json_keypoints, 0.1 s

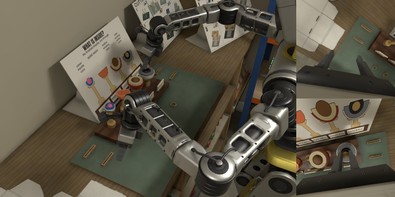R 617 -63 145, 26 0 -97, 0 -100 0, 21. L 456 418 170, 25 8 -97, 33 -94 0, 70. Base. Camera 54 1018 992, 35 -68 -65, -89 -46 0
{"right": {"points": [585.5, -63.0, 260.5, 616.6, -42.5, 144.7, 616.6, -83.0, 144.6]}, "left": {"points": [426.1, 408.1, 285.4, 470.6, 375.8, 169.7, 440.6, 460.5, 169.4]}, "base": [0.0, 0.0, 0.000]}

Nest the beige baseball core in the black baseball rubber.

{"right": {"points": [585.5, -62.6, 260.0, 616.8, -44.2, 144.2, 616.8, -80.7, 144.1]}, "left": {"points": [422.1, 412.5, 281.5, 466.1, 380.2, 165.6, 436.1, 464.9, 165.5]}}
